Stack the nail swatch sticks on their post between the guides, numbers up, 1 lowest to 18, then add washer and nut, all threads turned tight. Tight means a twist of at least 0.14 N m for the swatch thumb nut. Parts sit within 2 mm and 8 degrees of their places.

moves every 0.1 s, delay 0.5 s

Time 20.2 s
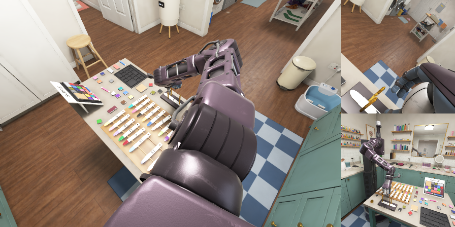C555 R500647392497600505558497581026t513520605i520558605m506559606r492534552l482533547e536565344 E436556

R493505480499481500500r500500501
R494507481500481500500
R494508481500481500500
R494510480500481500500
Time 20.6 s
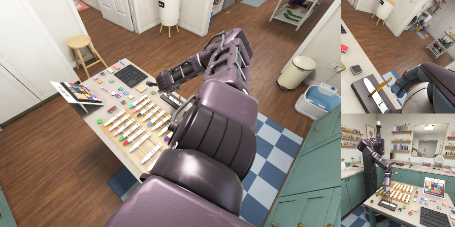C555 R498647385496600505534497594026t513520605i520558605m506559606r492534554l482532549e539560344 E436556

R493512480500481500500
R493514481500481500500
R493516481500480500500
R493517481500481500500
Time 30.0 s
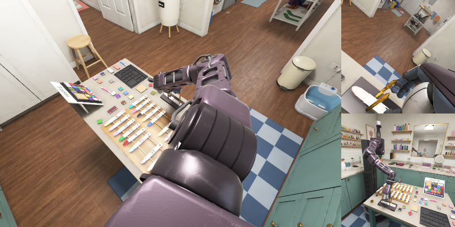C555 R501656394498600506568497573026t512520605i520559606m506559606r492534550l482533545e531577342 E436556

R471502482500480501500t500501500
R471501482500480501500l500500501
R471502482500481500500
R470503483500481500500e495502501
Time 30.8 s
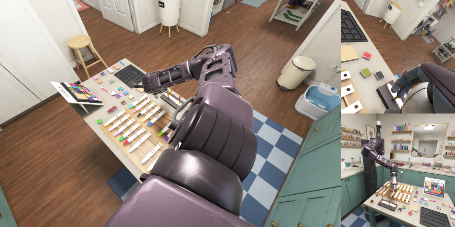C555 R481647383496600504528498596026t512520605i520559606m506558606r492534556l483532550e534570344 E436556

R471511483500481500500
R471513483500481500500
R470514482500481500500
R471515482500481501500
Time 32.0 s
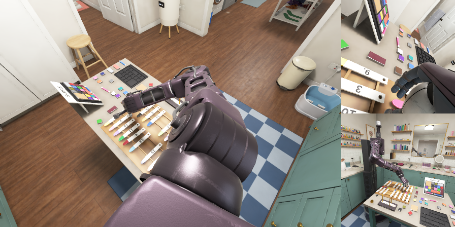C555 R444660362495600499449498586025t512520605i520559606m506558606r492534556l482532550e520585340 E436556

R497502497
hold
hold
hold
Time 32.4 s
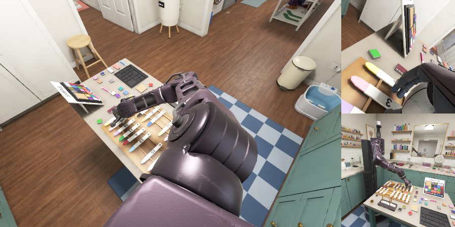C555 R434666356495600498429498571025t512520605i520559606m506558606r492534556l482532550e512590338 E436556

R500507499
R500512500
R500510500
hold
hold
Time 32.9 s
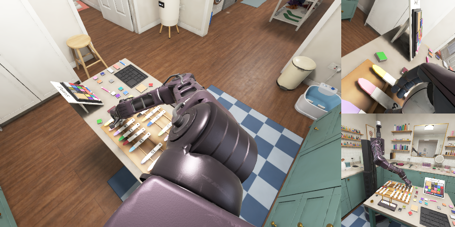C555 R432667355495600498427498568025t512520605i520559606m506558606r492534556l482532550e510591338 E436556

hold
Rt500506500i500494500m500494500
hold
Rt500506500i500494500m500494500
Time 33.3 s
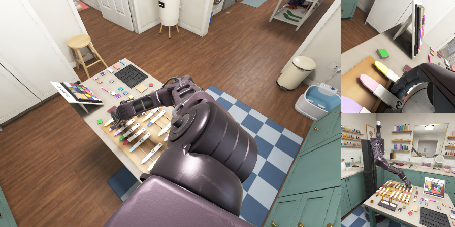C555 R432670355495600498427498568025t512520605i520559606m506558606r492534556l482532550e509592336 E436556

Rt500506500i500494500m500494500
Rt500503499i500498499m500498499
Rt501507498i499497499m499497498r500500499l500500499
Rt501512496i499496498m499496497r500500497l500500498
hold
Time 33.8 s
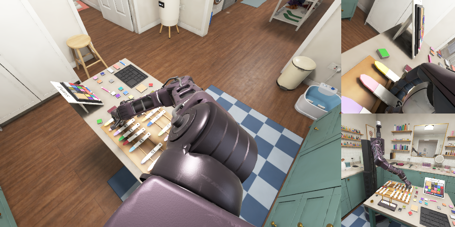C555 R432670355495600498427498568016t513525605i520554606m506554606r492534556l482532550e509592336 E436556

R502495500500501500500i499494498m500494498l501500498
R505483501500503500500r500500498l501501498
R513476506500508500500r499500498
R523477511500514500500
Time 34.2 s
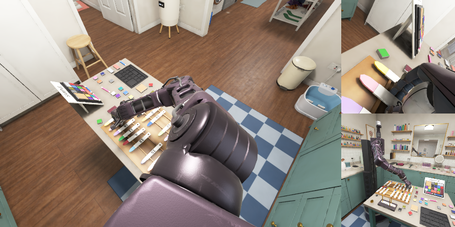C555 R432670355495600498427498568015t513525605i520552606m505552606r492534555l482533549e509592336 E436556

R529481515500518500500r500500498l500500498
R532482516500520500500
R531482516500520500500
R531482517501520500500r500500498l500501498
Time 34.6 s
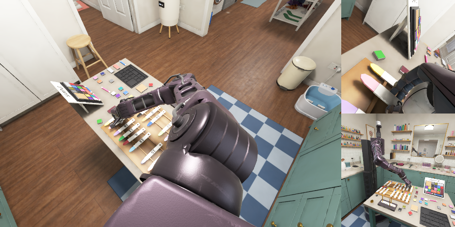C555 R433665356495600498429498570014t513526605i520552605m506552606r492534552l483533547e511591337 E436556

R531483516500520500500
R532485516500520500500
R531487517500520500500r500501499l500501499
R532489517500520500500
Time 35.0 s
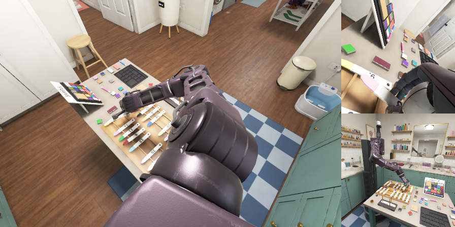C555 R443658362494600499446498584014t513526605i520552605m506552606r492534550l482533545e519585340 E436556

R531490517500520500500
R532493516500520499500
R531495516500520499500r499501499
R531497516500521500500
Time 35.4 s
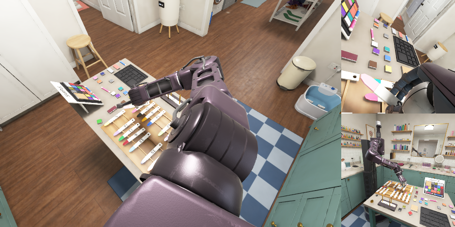C555 R458650370494600501475498597014t513526605i520552605m506552606r492534548l482534543e527578342 E436556

R531498516501520500500
R531499517501520500500
R532500517500520499500
R531500516500520500500
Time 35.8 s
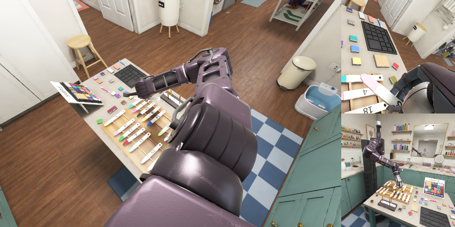C555 R471646377495600502504498600014t513526605i520552605m506552606r492535548l482535543e531573343 E436556

R531500516500520500500
R531500516500520500500
R528501515500518499500
R522503511500514499500e498495502
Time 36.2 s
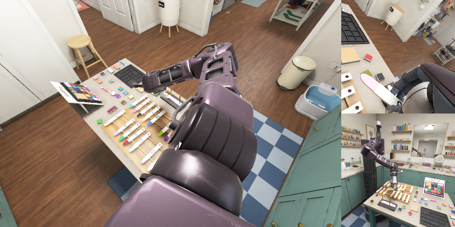C555 R484645385495600504533497594014t513526605i520552605m506552606r491536547l482535543e534569344 E436556

R514503507500509500500e498496502
hold
R502501500
hold
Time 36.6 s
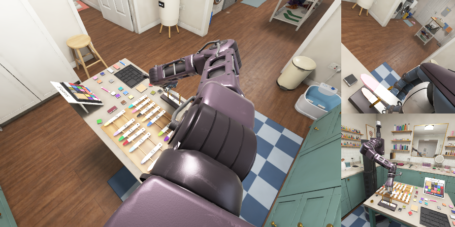C555 R496645392497600505558498581014t513526605i520552605m506552606r491536547l482535543e535567344 E436556

hold
R500505498
R500509497500499500500
R500511498
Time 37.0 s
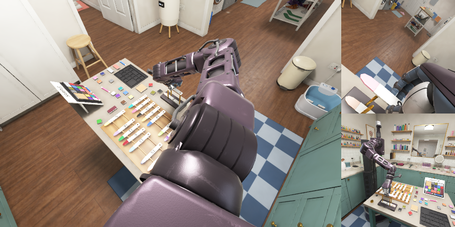C555 R501646395497600505567498574014t513526605i520552605m506552606r491536547l482535543e535566344 E436556

R500511499
R500510499t500510497
R500509499
R500505499500500500500
R500502499
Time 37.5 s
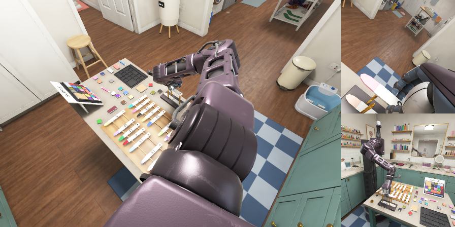C555 R501648394497600505566498575014t513526605i520552605m506552606r491536547l482535543e535568344 E436556

hold
hold
R500508499
R500518499
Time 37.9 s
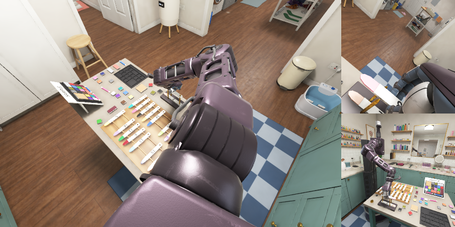C555 R501651394497600505566498575014t512526605i520552605m506552606r491536547l482535543e533570343 E436556

R500527499
R499530499
R500527499
R500522499
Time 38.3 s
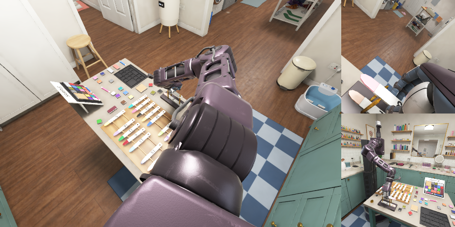C555 R501652394497600505566498575014t512526605i520552605m506552606r491536547l482535543e533571343 E436556

R500513499
hold
hold
R500500499t500508498i500496499m500496498
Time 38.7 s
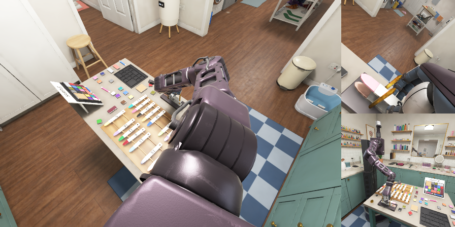C555 R501662394497600505566498575014t512526605i520552605m506552606r491536547l482535543e530578342 E436556

Rt500503500i500499500m500499500
R500500499t500499500i500501500m500501500
R500497499t500497500i500503500m500503500
R500485499t500495500i500505500m500505500
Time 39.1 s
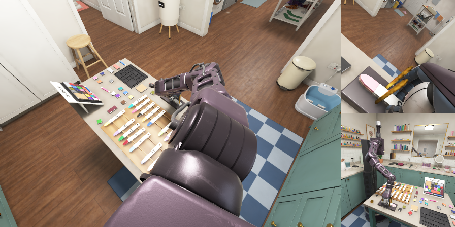C555 R501667394497600505566498575013t512526605i520552605m506552606r491536547l482535543e528583340 E436556

R500471499t500494500i500506500m500506500r500500503l500499503
R500457499t500497500i500503500m500504500r500499503
R499451499500498500500r500500504l500498505
R492464497500492500500r500500503l500499502
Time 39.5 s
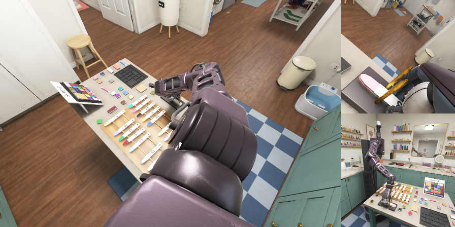C555 R501667394497600505566498575015t512525605i520553606m506553606r491536547l482535543e528583340 E436556

R485482495500485500500r500500503
R480495494500480500500l501500501
R480500494500479500500r500500502l500500502
R480502494500480500500
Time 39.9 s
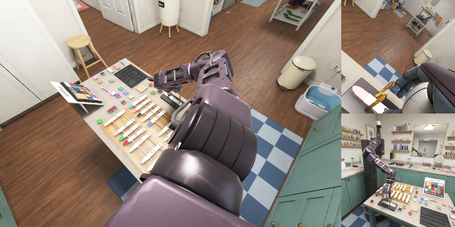C555 R501654394497600505566498575026t512520605i520559606m506559606r491535550l482534545e532574343 E436556

R480501494500480500500l500500501
R480502493500480500500r500499501l501500501
R480503493500479501500
R480505493500479501500
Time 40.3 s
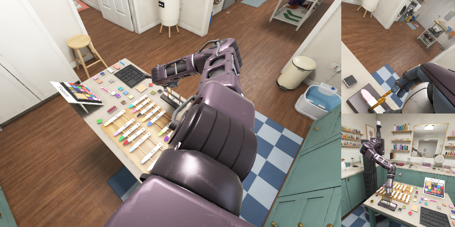C555 R496646393497600505551498586026t512520605i520559606m506559606r491535553l482533547e536566344 E436556

R481506494500480500500r500499501l500500501
R481508494500480500500
R480510494500480500500
R480512494500480500500
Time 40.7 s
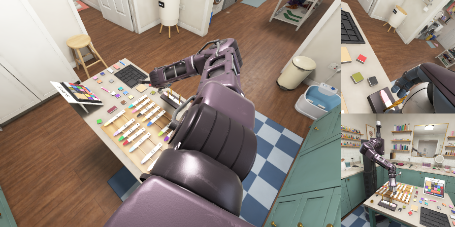C555 R487647390496600503521498598026t512520605i520559606m506559606r491535555l482533549e536566344 E436556

R480514494500480501500
R480515494501480501500
R480516493501480501500e491508500
R481517493500480500500
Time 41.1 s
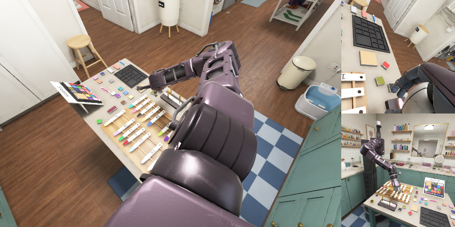C555 R478650388495600502491498600026t512520605i520559606m506559606r491533556l482533550e535568344 E436556

R480518494500479500500
R480519494500480500500
R481518494500481500500
R484515494500483500500
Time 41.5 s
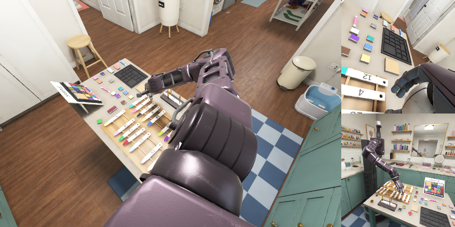C555 R471654386494600500467498594026t512520605i520559606m506559606r491533556l482533550e532573343 E436556

R487512496501486501500
hold
R498502499500498500500
hold
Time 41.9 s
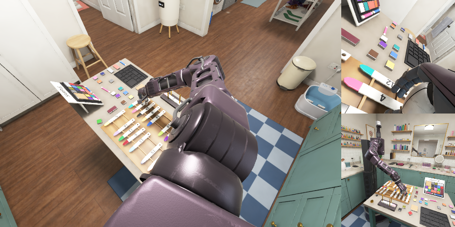C555 R462663384495600498438498579026t512520605i520558606m506559606r491533556l482533550e527578342 E436556

R500500498500500500500
R501501498
hold
R501504499
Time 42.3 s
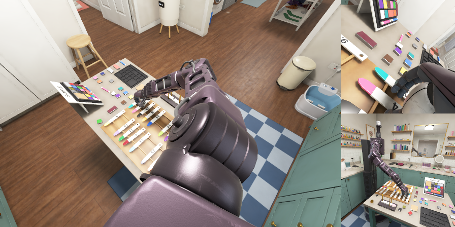C555 R457667382495600498427497568026t512520605i520558606m506559606r491533556l482533550e521581342 E436556

R501510499
R500511499
R500506499
hold
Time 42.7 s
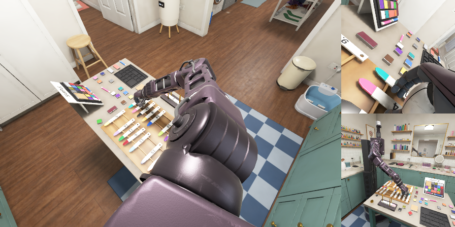C555 R457667382495600498426498568026t512520605i520558606m506559606r491533556l482533550e521581342 E436556

hold
Rt501506500i500494500m499494500
hold
Rt500506500i500494500m500494500
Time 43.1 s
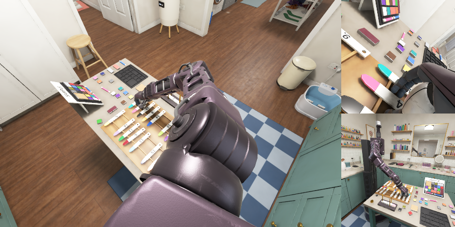C555 R457670382495600498426498568026t512520605i520558606m506559606r491533556l482533550e519583342 E436556

Rt500505500i500494500m500494500
Rt500501500i500497500m500496500
Rt501506498i499497499m500498498r500500499
Rt501511496i499496498m500497497r500500498l501500498
Rt501512496r500500497
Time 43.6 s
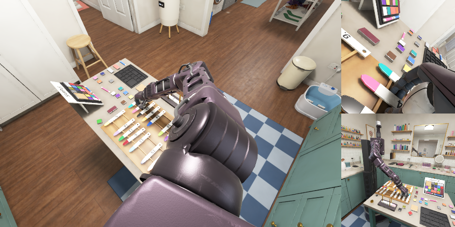C555 R457670382495600498426498568018t513524605i520554606m505555606r491533556l482533550e519583341 E436556

R501495499500501500500t501511497i499495498m500495498
R503484500500503500500i499494498r500500497l501500498
R509477501500508500500
R515477503500514500500r500500498l500500498
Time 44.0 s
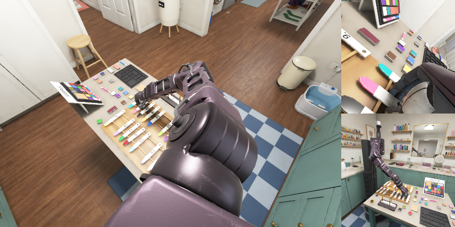C555 R457670382495600498426498568015t512524605i520552606m505552606r491533556l482533550e519583342 E436556

R519479504500518500500r500500498l500500498
R520480504500520500500
R520481504500520500500r500500498l500500498
R520482504500520500500
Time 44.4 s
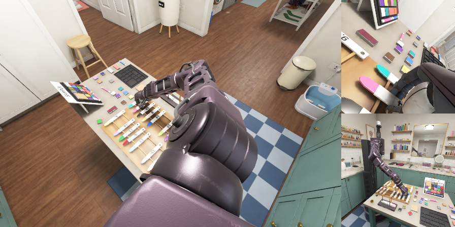C555 R458667382495600498428498569014t513526604i520552605m506553605r492533553l483533548e521581342 E436556

R520483504500520500500
R519485504500520500500
R519488504500520500500m499495499r500501499l500501499
R519489505500520500500
